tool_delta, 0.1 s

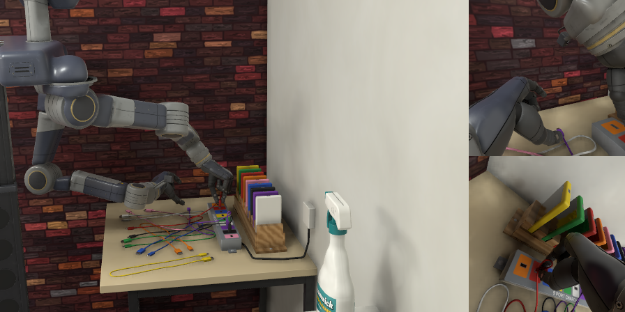R -50 675 1953, -2 99 -12, 100 2 1, 0, tips 14 34 124, 16 52 126, 7 45 62, -10 43 56, -22 42 51. L -189 663 2005, 58 61 55, 16 57 -80, 50, tips 15 -2 124, 15 -91 125, 7 -43 74, -10 -40 66, -21 -39 60. Base. Camera 739, 0 26 97, 100 1 0

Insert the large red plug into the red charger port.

R500498505497502500500t502512496i502486495m500499500r500500500l501499501 L500499501500500500501t501501500i500500501m500499500r500500500l500500500 B500500500
